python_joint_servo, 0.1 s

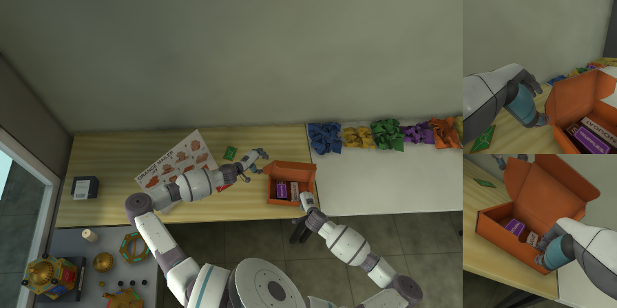R joints 67 48 -74 115 18 -58 63, 675 -99 866, 19 6 -98, 95 25 20, 0, tips 22 50 153, 31 68 154, 5 66 154. L joints 84 58 -85 105 25 -22 86, 783 156 990, 28 -53 -80, -93 5 -36, 56, tips 20 -19 153, 30 -95 155, 6 -96 154. Torso joints 512. Base. Camera -18 67 2578, 45 15 -88, 29 -96 -1
right.servo_j([1.168, 0.840, -1.290, 2.016, 0.310, -1.017, 1.091])
right.gripper.move(0.000)
right.move_thumb(0.022, 0.050, 0.153)
right.move_index(0.031, 0.068, 0.154)
right.move_middle(0.005, 0.066, 0.154)
left.servo_j([1.473, 1.011, -1.476, 1.839, 0.441, -0.391, 1.506])
left.gripper.move(0.056)
left.move_thumb(0.020, -0.019, 0.153)
left.move_index(0.030, -0.095, 0.155)
left.move_middle(0.006, -0.096, 0.154)
torso.move(0.512)
base.move(0.000, 0.000, 0.000)

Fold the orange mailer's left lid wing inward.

right.servo_j([1.163, 0.839, -1.293, 2.008, 0.307, -1.010, 1.091])
right.move_thumb(0.025, 0.076, 0.142)
right.move_index(0.029, 0.049, 0.146)
right.move_middle(0.006, 0.055, 0.149)
left.servo_j([1.467, 1.007, -1.469, 1.838, 0.432, -0.394, 1.511])
left.gripper.move(0.055)
left.move_thumb(0.021, -0.020, 0.153)
base.move(0.000, 0.000, -0.001)
